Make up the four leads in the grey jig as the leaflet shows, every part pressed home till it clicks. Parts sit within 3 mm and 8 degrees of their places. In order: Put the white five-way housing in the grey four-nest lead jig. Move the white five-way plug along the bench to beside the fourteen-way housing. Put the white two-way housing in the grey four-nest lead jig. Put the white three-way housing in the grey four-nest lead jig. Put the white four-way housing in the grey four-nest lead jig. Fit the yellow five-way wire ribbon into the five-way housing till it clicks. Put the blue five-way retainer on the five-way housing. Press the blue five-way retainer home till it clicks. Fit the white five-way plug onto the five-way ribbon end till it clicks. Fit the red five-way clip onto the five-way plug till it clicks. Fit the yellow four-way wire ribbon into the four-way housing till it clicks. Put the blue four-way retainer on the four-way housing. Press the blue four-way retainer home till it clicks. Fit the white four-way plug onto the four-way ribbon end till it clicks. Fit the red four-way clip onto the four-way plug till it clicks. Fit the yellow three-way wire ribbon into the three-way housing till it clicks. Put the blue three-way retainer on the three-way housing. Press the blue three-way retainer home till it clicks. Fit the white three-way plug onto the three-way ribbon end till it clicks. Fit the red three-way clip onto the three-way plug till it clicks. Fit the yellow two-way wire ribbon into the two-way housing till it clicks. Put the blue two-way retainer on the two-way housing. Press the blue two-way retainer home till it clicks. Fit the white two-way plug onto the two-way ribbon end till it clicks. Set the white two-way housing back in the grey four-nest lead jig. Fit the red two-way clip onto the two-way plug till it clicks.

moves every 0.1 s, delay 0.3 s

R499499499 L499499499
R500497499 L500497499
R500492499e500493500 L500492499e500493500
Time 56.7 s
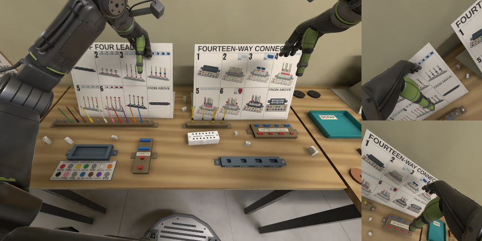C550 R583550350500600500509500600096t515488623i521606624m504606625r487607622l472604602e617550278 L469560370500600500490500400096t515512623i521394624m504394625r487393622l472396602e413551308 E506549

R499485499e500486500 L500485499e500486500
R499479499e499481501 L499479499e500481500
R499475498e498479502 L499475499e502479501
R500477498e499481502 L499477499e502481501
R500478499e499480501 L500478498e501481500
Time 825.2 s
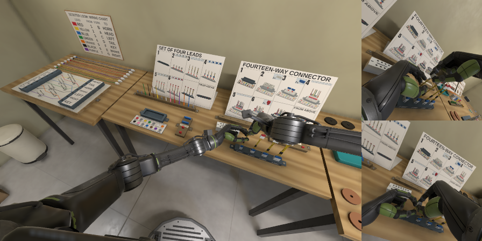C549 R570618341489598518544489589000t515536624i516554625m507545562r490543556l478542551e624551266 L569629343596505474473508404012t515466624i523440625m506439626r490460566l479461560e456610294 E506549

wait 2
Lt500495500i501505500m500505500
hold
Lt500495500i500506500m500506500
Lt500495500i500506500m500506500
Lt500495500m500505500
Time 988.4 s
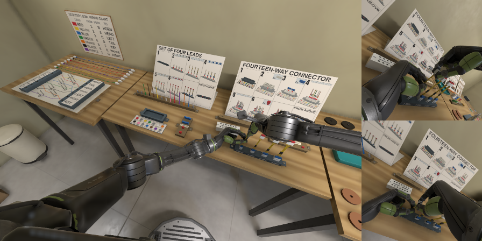C549 R570620341494599512541492591000t516538625i516555626m507545563r490543556l478541551e623554268 L570634343596504473473510404000t515461624i523448625m506448624r490457556l478458551e459608295 E506549

hold
hold
hold
hold
R499499499500500503500
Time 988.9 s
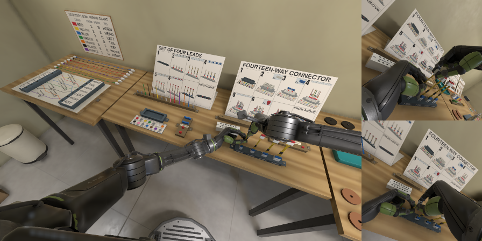C549 R570620341494599512541492591000t516538625i516556626m507545563r490543556l478541551e623554268 L570634343596504473473510404000t515461624i523448625m506448624r490457556l478458551e459608295 E506549

R500499499500500506500
R501500499501500508500
R501500499501501508500
R500499499501501507500
R500499500501500506500
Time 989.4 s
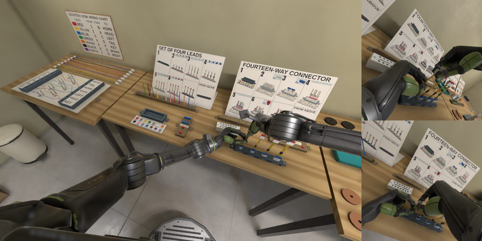C549 R570620341488599512542494591000t516538625i516555626m507545563r490543556l478541551e624555265 L570634343596504473473510404000t515461624i523448625m506448624r490457556l478458551e459608295 E506549

R500499500500500504500
R499499499
hold
hold
hold
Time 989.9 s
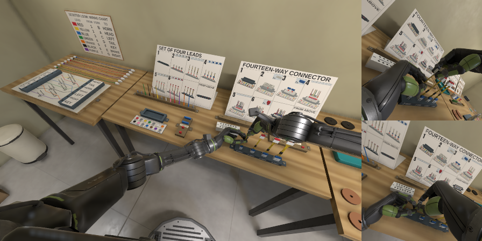C549 R570620342478597513543498590000t515538625i516555626m507545563r490543556l478541551e625555262 L570634343596504473473510404000t515461624i523448625m506448624r490457556l478458551e459608295 E506549

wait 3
R499499499501500501500t501510497i502490497
R499499499501500502500t500508498i501492498m500500502r500499501l501500501
R500499499501500503500i501493498m500499503r500499502l501499502
Rt500507498i501494498m500499504r500499503l501499503
R499499499501500501500t500506498m500499504r500499503l500499503
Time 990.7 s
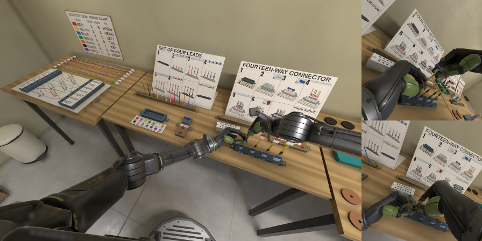C549 R570620342477596513543498590000t516538625i516556626m507545563r490543556l478541551e626555261 L570634343596504473473510404000t515461624i523448625m506448624r490457556l478458551e459608295 E506549

Rr500499503l500499503
Ri500494498m500500503r500499503
R499499499l500500502
Rt501505499i501495499m500500502r500500502
hold
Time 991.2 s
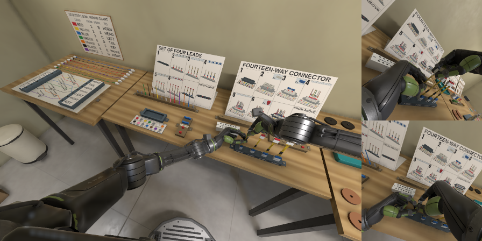C549 R570620342474595515543498590000t515538625i516556626m507544568r490541561l479540555e626556260 L570634343596504473473510404000t515461624i523448625m506448624r490457556l478458551e459608295 E506549

Rl501500501
Rm500500501
hold
Rr500500501
hold
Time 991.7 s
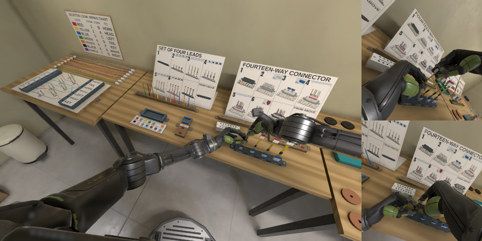C549 R570620342474595515543498590000t515538625i516557627m507544571r490541563l479540557e626556260 L570634343596504473473510404000t515461624i523448625m506448624r490457556l478458551e459608295 E506549

hold
Rt500502499i500497499
Rt500501500i500499500
Rt500498500i500502500r500500499
Rt500496500i500504500
Rt500495500i499507500
hold
Rt500499500i499506500r500500501
Rt500502499i500503499m500500502r500500502l500500501
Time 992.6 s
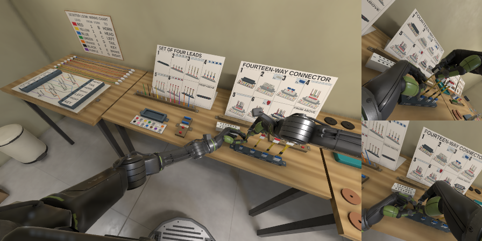C549 R570620342474595515543498590001t515534626i516557627m507544572r490541563l479540557e626556260 L570634343596504473473510404000t515461624i523448625m506448624r490457556l478458551e459608295 E506549

Rt500503499i500501499
Ri500498498l500500501
Rr500499501l500499501
Rt500501500m500500501
hold
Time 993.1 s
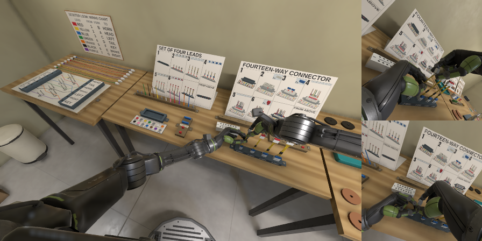C549 R570620342474595515543498590003t515534625i516560627m507544573r490541565l479540558e626556260 L570634343596504473473510404000t515461624i523448625m506448624r490457556l478458551e459608295 E506549

hold
hold
hold
hold
hold
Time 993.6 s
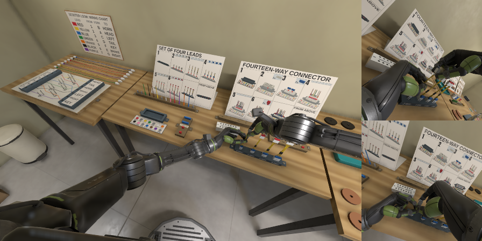C549 R570620342474595515543498590001t515535625i516558626m507544574r490540566l479539559e626556260 L570634343596504473473510404000t515461624i523448625m506448624r490457556l478458551e459608295 E506549

hold
hold
Rt500506500i501494500
hold
Rt500502499i501496499
Rt500505498i501494498m500500499r500500499l500500499
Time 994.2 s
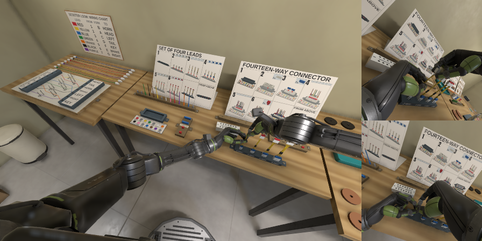C549 R570620342474595515543498590000t515536625i516558626m507544574r490540566l479539559e626556260 L570634343596504473473510404000t515461624i523448625m506448624r490457556l478458551e459608295 E506549

Ri501495498m500500497r500500497l500501498
Rt501508498i501494498
Rm500500497r500500497l501501498
hold
Rm500500497r499501498l500500498
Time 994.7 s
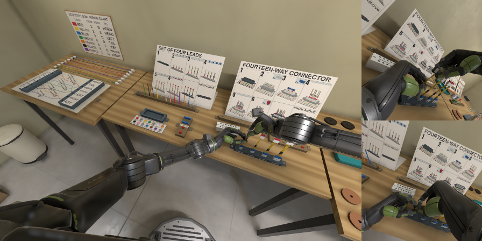C549 R570620342474595515543498590000t515537625i516556626m507544572r490540564l478539558e626556260 L570634343596504473473510404000t515461624i523448625m506448624r490457556l478458551e459608295 E506549

hold
hold
R499490499t501509497i501492497m500500499r500501499l500500499
R500481499i501491497m500500498r500501498l500501498
R509476500500500500500m500500497r500501498
R521477501r500501498l501501498
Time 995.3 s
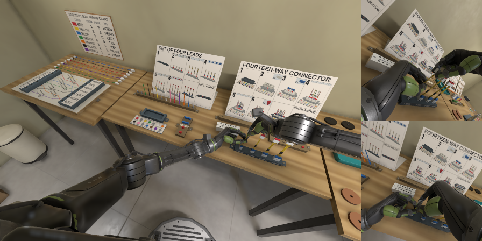C549 R570618342474595515543498590000t515537625i516556626m507544568r490541561l478540555e626555259 L570634343596504473473510404000t515461624i523448625m506448624r490457556l478458551e459608295 E506549

R536487501m500501498
R547498501
R552507499
R552512496
R550515492500500500500
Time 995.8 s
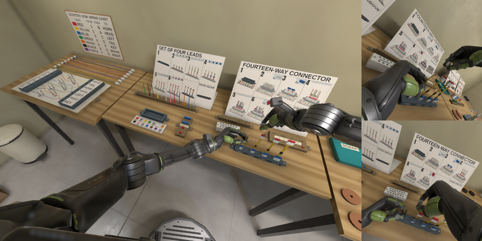C549 R583611342474596515543498590000t515538625i516556626m507544565r490542558l479541553e629552252 L570634343596504473473510404000t515461624i523448625m506448624r490457556l478458551e459608295 E506549

R547518488
R545521484
R544523481
R540526477
R536528473
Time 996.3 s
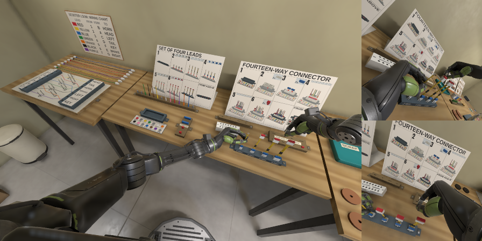C549 R613621338474596514542498591000t515538625i516556626m507545565r490542558l479541553e632553236 L570634343596504473473510404000t515461624i523448625m506448624r490457556l478458551e459608295 E506549

R529531472
R522534474
R512531483
R504525492t502509497r500500499 Lt502493498m500504497
R499521498
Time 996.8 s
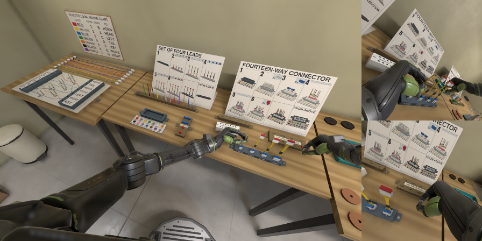C549 R630636326474595514542498591000t515538625i516556626m507545565r490542558l479541553e632554230 L569634343596504473473510404000t515461624i523448625m506448624r490457556l478458551e459608295 E506549

R498517499e500503513
R498509499
R499501500
hold
Lt499494498m500502499
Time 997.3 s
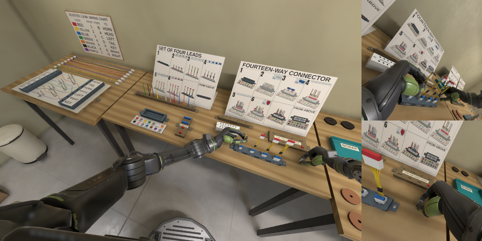C549 R632649323474595514542498591000t516538624i516556626m507545565r490542558l479541552e632556233 L569634343596504473473510404000t516460624i523448624m506449622r490457556l478458551e459608295 E506549

hold
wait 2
R497498499
hold
R498498499
hold
